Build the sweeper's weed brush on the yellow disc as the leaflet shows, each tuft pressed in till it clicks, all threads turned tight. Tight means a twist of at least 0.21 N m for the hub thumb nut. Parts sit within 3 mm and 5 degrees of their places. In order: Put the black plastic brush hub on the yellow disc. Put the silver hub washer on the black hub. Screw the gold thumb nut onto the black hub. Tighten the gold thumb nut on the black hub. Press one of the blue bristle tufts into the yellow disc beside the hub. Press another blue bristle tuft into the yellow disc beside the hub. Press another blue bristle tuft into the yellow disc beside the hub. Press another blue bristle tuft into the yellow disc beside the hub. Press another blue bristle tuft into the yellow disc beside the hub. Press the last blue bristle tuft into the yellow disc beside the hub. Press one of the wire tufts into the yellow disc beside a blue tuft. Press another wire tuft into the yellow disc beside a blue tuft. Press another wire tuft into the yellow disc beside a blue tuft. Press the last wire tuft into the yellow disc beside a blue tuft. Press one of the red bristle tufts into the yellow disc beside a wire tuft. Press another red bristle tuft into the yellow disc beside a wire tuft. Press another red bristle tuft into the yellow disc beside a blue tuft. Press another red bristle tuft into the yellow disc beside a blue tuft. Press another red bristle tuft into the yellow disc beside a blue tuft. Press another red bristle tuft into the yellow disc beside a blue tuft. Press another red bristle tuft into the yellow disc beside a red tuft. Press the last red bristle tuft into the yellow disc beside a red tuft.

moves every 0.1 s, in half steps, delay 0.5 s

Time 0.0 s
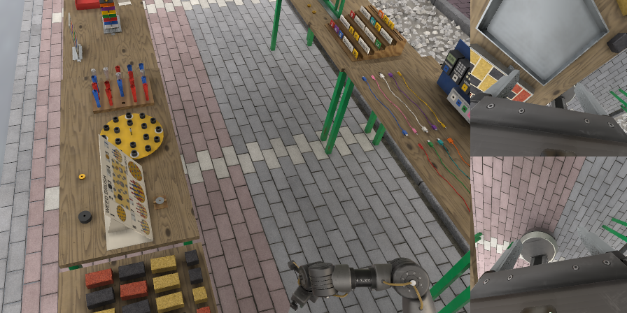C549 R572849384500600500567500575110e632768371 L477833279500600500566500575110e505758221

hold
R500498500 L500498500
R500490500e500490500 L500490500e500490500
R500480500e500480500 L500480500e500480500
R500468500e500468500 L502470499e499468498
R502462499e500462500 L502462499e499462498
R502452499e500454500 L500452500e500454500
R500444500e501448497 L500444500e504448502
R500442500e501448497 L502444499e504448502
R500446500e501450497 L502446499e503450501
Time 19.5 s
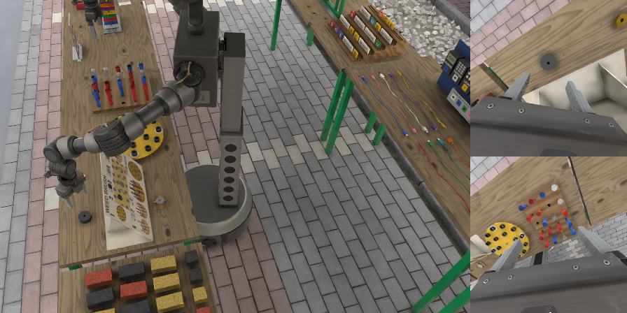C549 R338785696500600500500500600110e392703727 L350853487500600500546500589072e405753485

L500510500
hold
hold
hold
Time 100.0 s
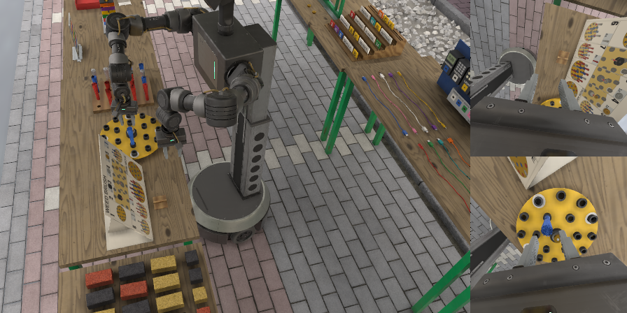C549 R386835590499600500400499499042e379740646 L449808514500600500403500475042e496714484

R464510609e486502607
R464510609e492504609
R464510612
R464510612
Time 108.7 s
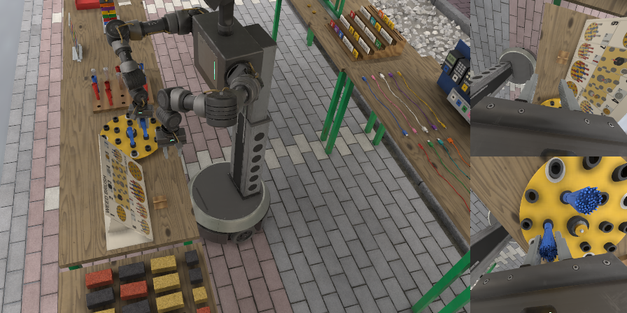C549 R401856601500600500400500499026e377757648 L449808514500600500403500475042e496715484

R498510501
R498500501
R498494501
hold
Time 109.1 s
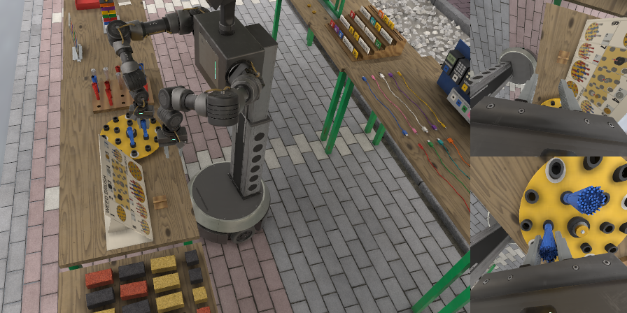C549 R401857601499600499400499499026e377758648 L450808515500600500403500475042e496715484

R500492500
hold
hold
R500492500500500500516
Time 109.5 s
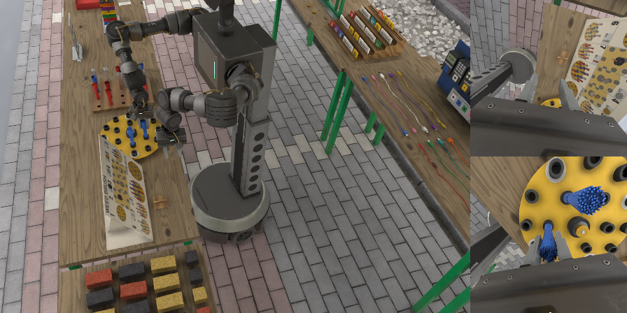C549 R401857601500600500400500499026e377758648 L449808514500600500403500475042e497715484

hold
hold
hold
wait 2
R500464500
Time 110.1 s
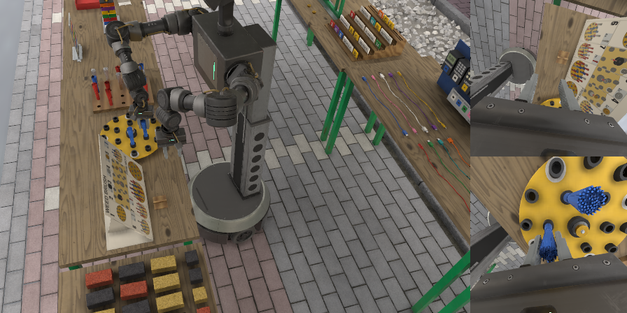C549 R401856601499600500400499499038e377757648 L449808514500600500403500475042e497714484

R501424502e500440507
R499392506e499412517
R499392517
R491416550
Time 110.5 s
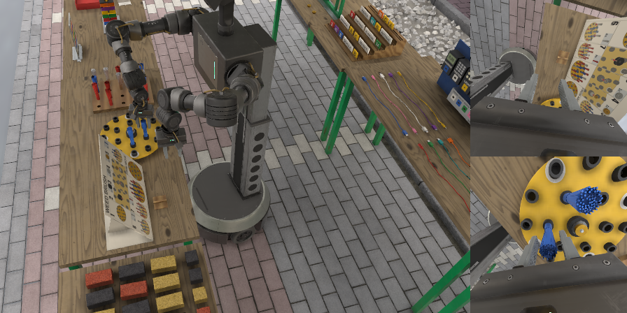C549 R401856601500600500400500499042e377757648 L449808514500600500403500475042e496715484

R487452586
R481486610
R478502617e480496611
R479512619e484504615
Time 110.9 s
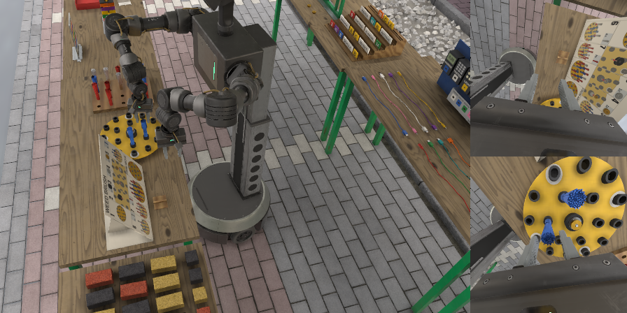C549 R401841602499600500400499499042e377743652 L449808514500600500403500475042e496714484

R482512615e492506616
R484512615
R482510615
R480510616
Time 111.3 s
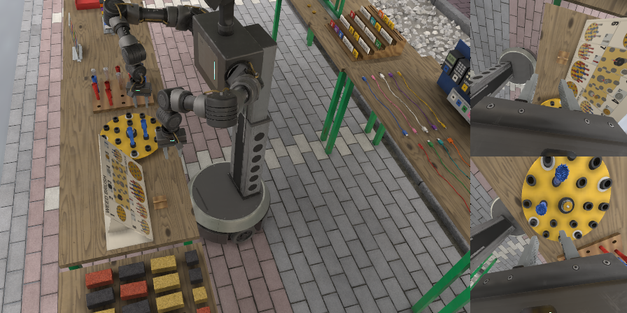C549 R398832619499600500400499499042e373738671 L449808514500600500403500475042e496714484

R480512616
R481512618
R481512618e548516635
R482510615e558516628
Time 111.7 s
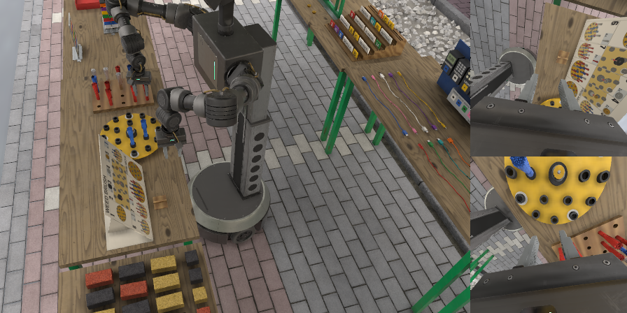C549 R395834642500600500400500499042e372740695 L449808514500600500403500475042e496714484

R482512615e568520625
R482520615e575530618
R481532606e573534598
R487546578
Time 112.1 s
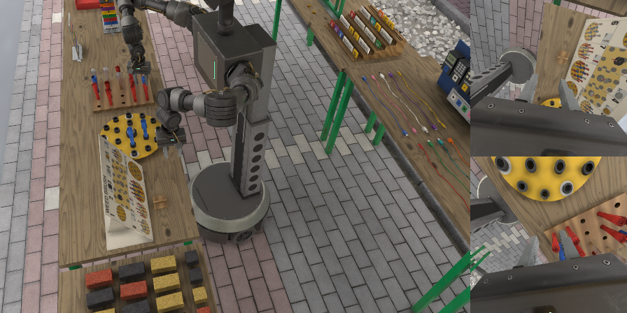C549 R391837665500600500400500499042e380744722 L449808514500600500403500475042e496715484

R492550545
R496540517
R497524502
R499512498
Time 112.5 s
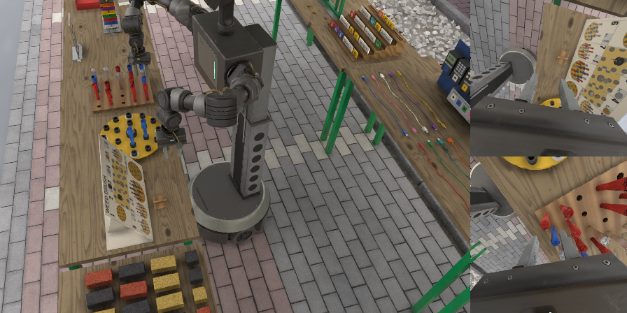C549 R388839684500600500400500499042e390748741 L449808514500600500403500475042e496715484

R502506499
hold
hold
hold
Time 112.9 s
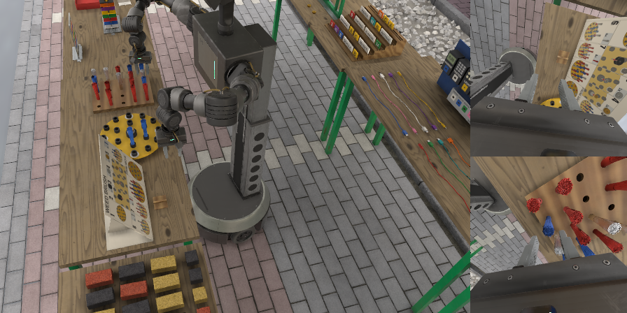C549 R386848696500600500400500499042e397754749 L449808514500600500403500475042e496714484

hold
hold
R500528500
R500558500
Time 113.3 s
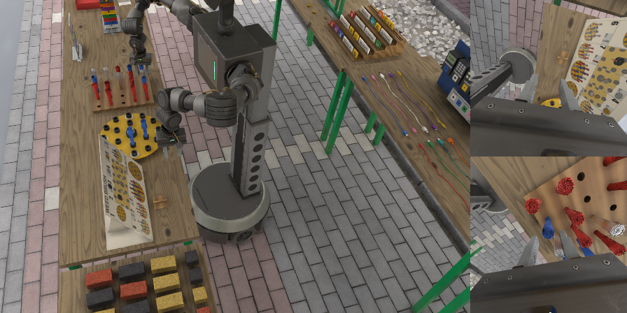C549 R387850696500600500400500499042e397754749 L449808514500600500403500475042e496714484

R501574502
R500566500
R500548500
R500528500
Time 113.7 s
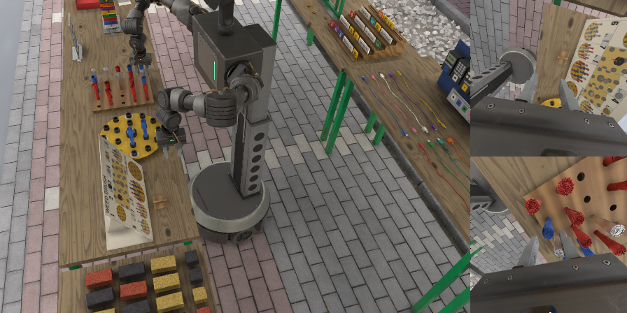C549 R386851695500600500400500499042e397755749 L449808514500600500403500475042e496714484

R501512502
hold
R500500500
R500500500500500500471
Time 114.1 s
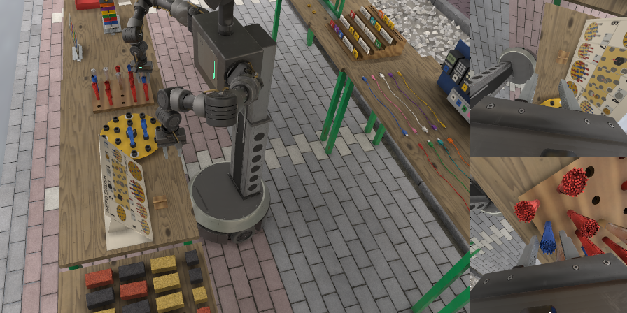C549 R386864696500600500400500499042e394760745 L449808514500600500403500475042e496714484

hold
hold
hold
hold
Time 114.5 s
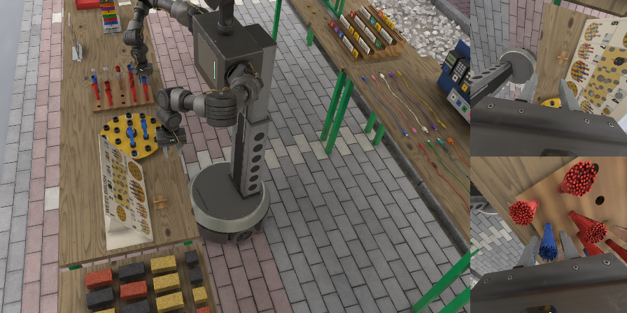C549 R387865696500600500400500499042e394761745 L449808514500600500403500475042e496714484

hold
hold
hold
R499458498
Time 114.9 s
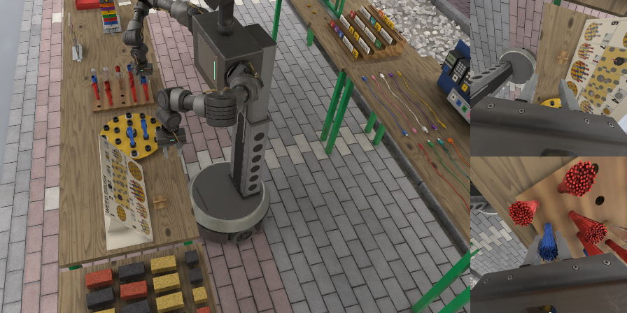C549 R387866696500600500400500499026e394761745 L449808514500600500403500475042e496714484

R500416496
R496388486
R493386474
R482390452
R473404430e457442446
R468424410e443432415
R465442397e440434399
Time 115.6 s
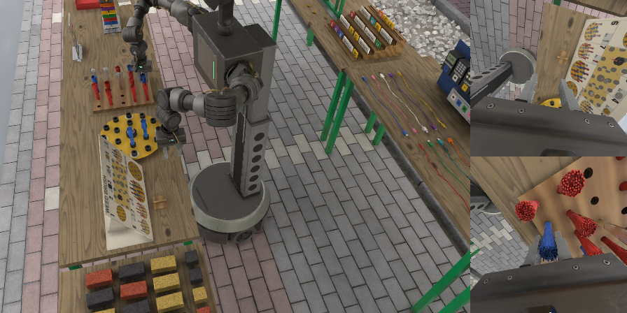C549 R386855695499600500400499499026e396756748 L449808514500600500403500475042e496714484

R465460387e443436385
R466474385e451448382
R468484383
R470492380
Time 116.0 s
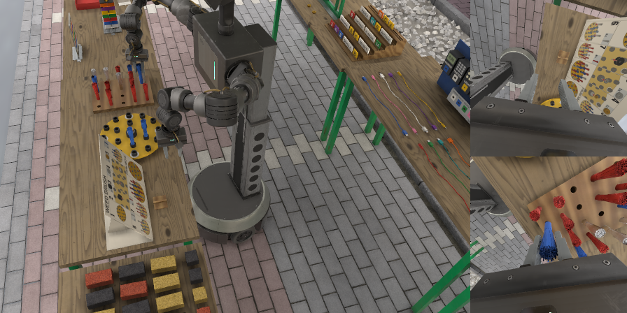C549 R382835685499600500400499499026e389745739 L449808514500600500403500475042e496715484

R475500379
R478506377
R484508378
R487510376e491504379
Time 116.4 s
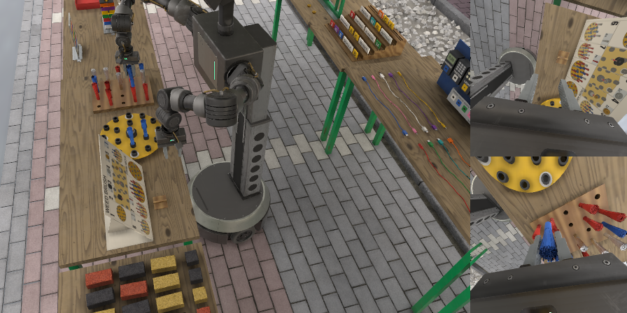C549 R375828663500600501400500499026e379735715 L449808514500600500403500475042e496715484

R490510377e498506379
R494512377e505510379
R497518377e512516382
R499528381
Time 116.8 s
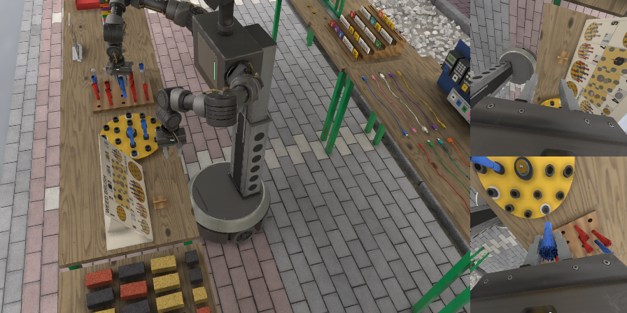C549 R370828639500600501400500499026e373735692 L449808514500600500403500475042e496714484

R501544391
R500560406
R500570439
R499568472
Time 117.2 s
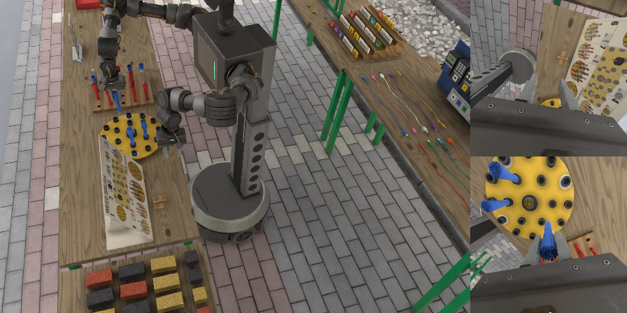C549 R368830615500600501400500499026e374737667 L449808514500600500403500475042e496715484

R500550496
R499528503
R499512503
hold
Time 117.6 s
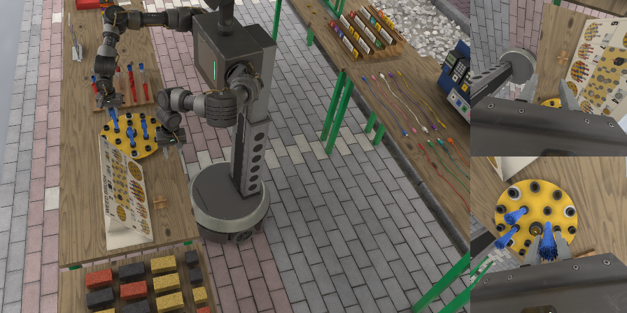C549 R368840594500600501400500499026e378746647 L449808514500600500403500475042e496715484

R500502500
hold
hold
hold
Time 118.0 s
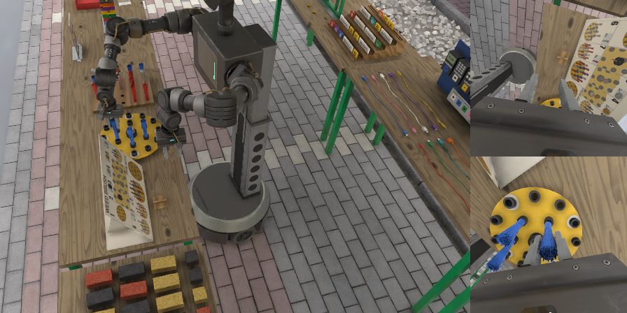C549 R368849592500600500400500499026e378752646 L449808514500600500403500475042e496715484

hold
hold
R500504500
R498510501
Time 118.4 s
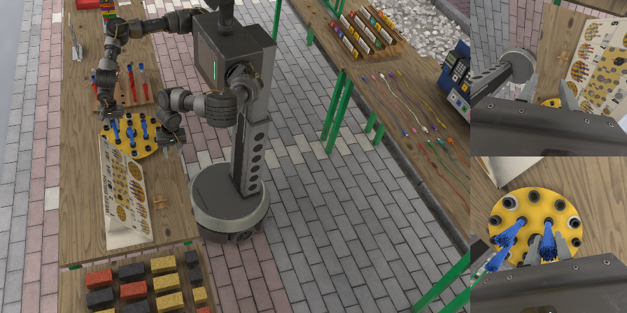C549 R368849592500600500400500499026e378752646 L449808514500600500403500475042e496715484

R498516501
R498520501
R501522502
R501520502
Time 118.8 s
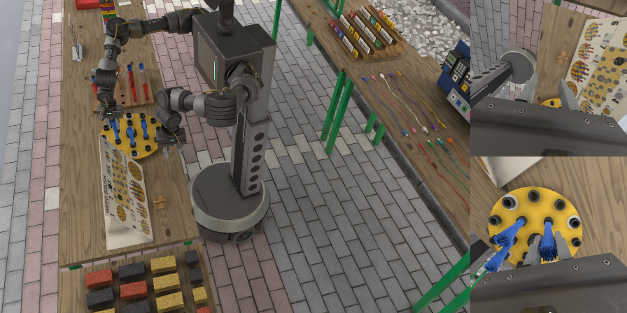C549 R368849592500600500400500499026e378752646 L449808514500600500403500475042e496715484

R500512500
hold
hold
hold
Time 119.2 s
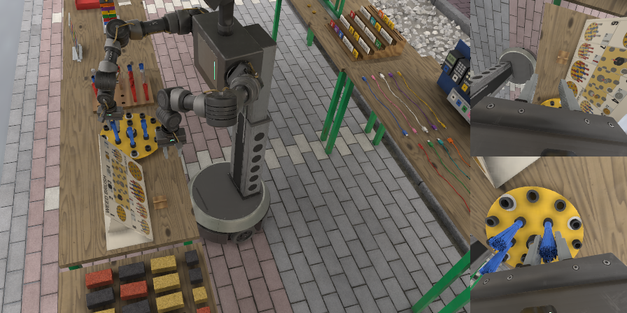C549 R368853592500600500400500499026e378755645 L449808514500600500403500475042e496715484

R500512500
R500526500
R501532502
R500532500
R498536501
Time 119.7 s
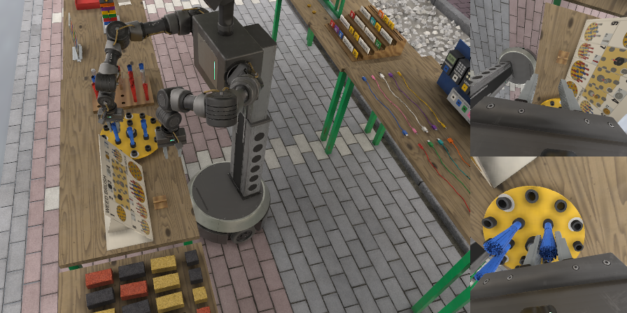C549 R368855592500600500400500499026e378756645 L449808514500600500403500475042e496715484

hold
R499524503
R499512503
R499502503
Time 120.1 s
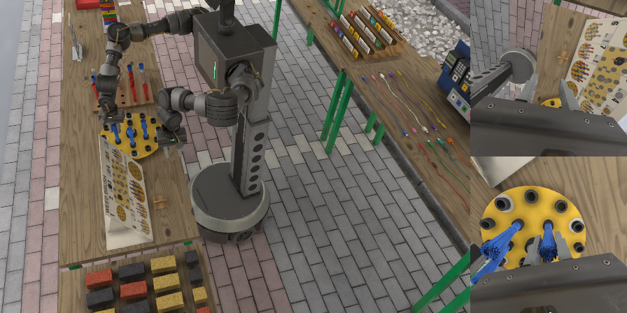C549 R368857592499600500400499499026e378758645 L449807515500600500403500475042e496714484

R499496503
hold
R500494500
hold
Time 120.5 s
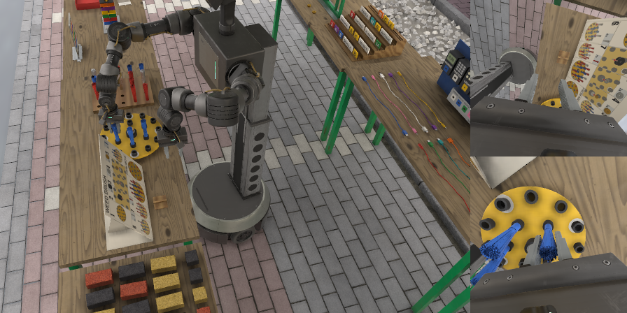C549 R368857592499600499400499499026e378758645 L450808515500600500403500475042e496715484

hold
R500494500501500497516
hold
hold
hold
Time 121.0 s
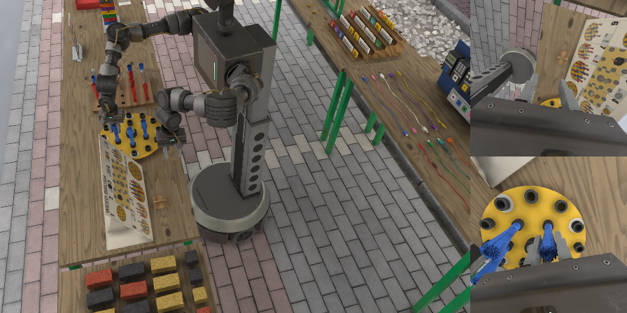C549 R368857592499600500400499499026e378758645 L449808514500600500403500475042e497715484

hold
R501502502
hold
hold
hold
